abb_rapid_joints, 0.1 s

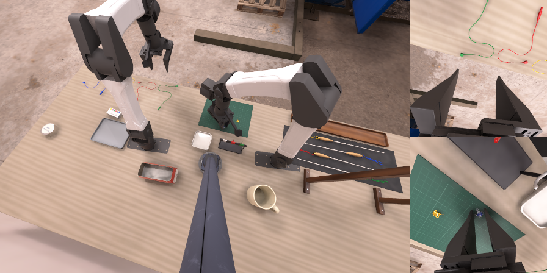R joints 60 17 110 53 90 17, 191 -46 14, 0 0 -100, -69 73 0, 22. L joints 0 20 78 77 89 -3, 397 298 131, 8 -2 -100, 6 100 -1, 75. Camera -105 8 619, 36 5 -93, 14 -99 0
T_ROB_R: MoveAbsJ [60.1,16.7,110.4,53.0,89.8,16.7], vmax, fine, tool0;
T_ROB_R: g_MoveTo 22.4;
T_ROB_L: MoveAbsJ [0.3,20.1,78.0,77.5,88.9,-3.2], vmax, fine, tool0;
T_ROB_L: g_MoveTo 75.0;

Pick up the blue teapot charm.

T_ROB_R: MoveAbsJ [60.3,16.9,110.5,52.6,89.9,17.4], vmax, fine, tool0;
T_ROB_R: g_MoveTo 20.5;
